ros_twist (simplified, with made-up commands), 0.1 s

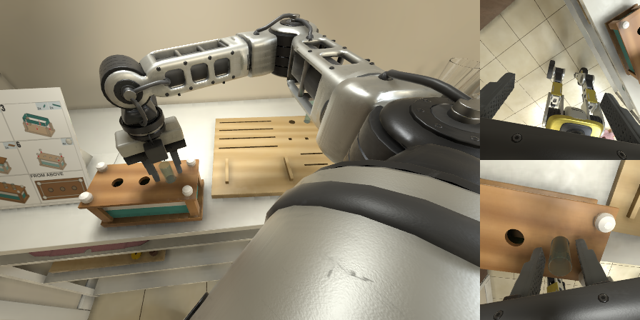R 394 -154 990, -1 0 -100, -37 -93 0, 40. L 365 171 1254, 0 0 -100, 0 -100 0, 110. Base. Head -49 48. Camera 92 -60 1329, 44 -51 -74, -76 -65 0

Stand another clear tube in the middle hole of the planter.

right_twist: {linear: {x: -0.012, y: -0.049, z: 0.173}, angular: {x: 0.00, y: 0.00, z: 0.00}}
right_gripper: {position: 0.040}
left_twist: {linear: {x: 0.000, y: 0.000, z: 0.000}, angular: {x: 0.00, y: 0.00, z: 0.00}}
left_gripper: {position: 0.110}
cmd_vel: {linear: {x: 0.000, y: 0.000}, angular: {z: 0.00}}
head: {pan: 0.00, tilt: 0.00}
